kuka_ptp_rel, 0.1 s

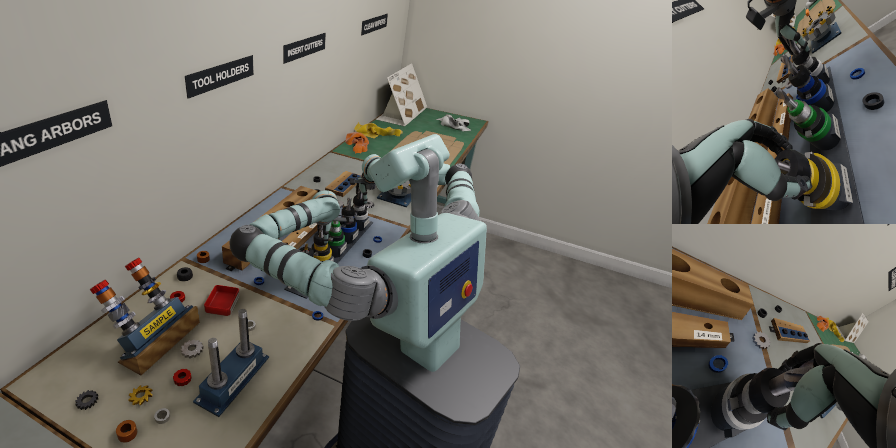R joints 64 79 -48 110 86 -106 116, 552 -367 131, 0 0 -100, 80 -60 0, 38, tips 4 13 103, 20 66 105, 5 63 105. L joints 96 35 -74 109 80 -82 87, 469 -76 131, 0 0 -100, -80 60 0, 40, tips 19 -13 104, 21 -64 105, 6 -68 106. Torso joints 189. Base. Camera -392 842 1002, 55 -63 -55, -72 -69 6

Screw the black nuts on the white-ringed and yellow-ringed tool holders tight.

R: PTP_REL {A1 -0.15, A2 0.63, A3 0.57, A4 0.15, A5 0.26, A6 0.94, A7 -1.87}
R: GRIP(39.8)
R: SET_middle({middle_x -0.1, middle_y 1.0, middle_z 0.2})
L: PTP_REL {A1 0.90, A2 -0.20, A3 -0.21, A4 0.18, A5 0.53, A6 -1.23, A7 2.42}
L: GRIP(41.2)
L: SET_middle({middle_x 0.1, middle_y -1.0, middle_z 0.2})
SET_base({forward 0.2, left 0.2, turn_left 0.05})
